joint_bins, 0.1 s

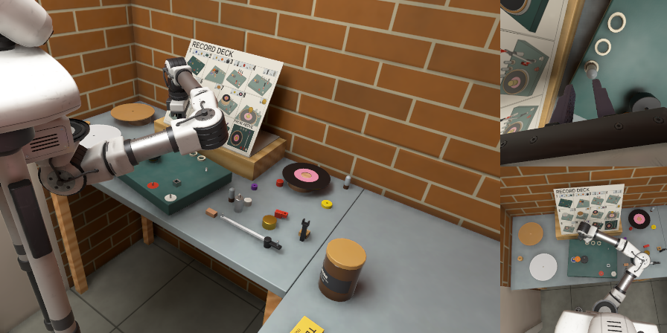R joints 34 104 -79 107 -77 95 119, 686 169 131, 7 -1 -100, -69 -72 -4, 28. Torso joints 622. Base. Camera 30 -835 719, 61 60 -52, 73 -68 8

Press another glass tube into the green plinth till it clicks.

127 128 128 129 125 127 123 65 128 128 128 128
